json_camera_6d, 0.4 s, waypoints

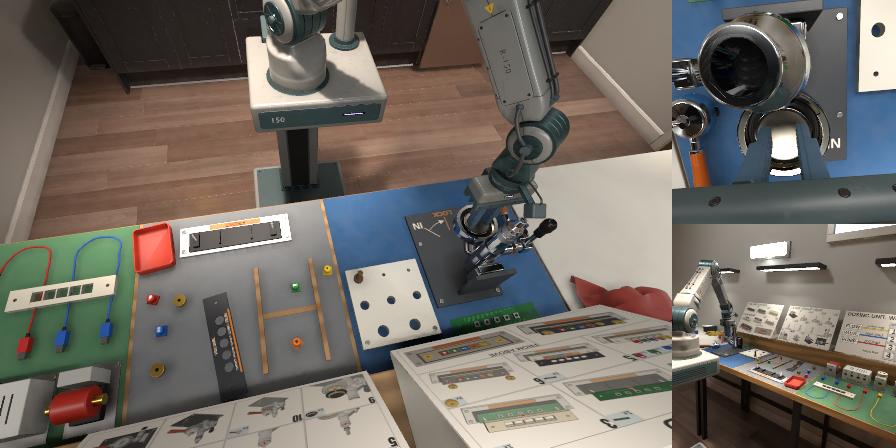R 302 -9 686, -4 57 82, -98 15 -15, 22. Base. Camera 707, 6 -50 -87
{"arm": {"position": [0.302, -0.009, 0.686], "rotation": [0.208, 0.807, -0.553, -0.978, 0.150, -0.148], "gripper": 0.022}, "base": [0.000, 0.000, 0.000]}

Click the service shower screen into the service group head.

{"arm": {"position": [0.303, -0.007, 0.686], "rotation": [0.208, 0.809, -0.549, -0.977, 0.148, -0.152], "gripper": 0.022}, "base": [0.000, 0.000, 0.000]}
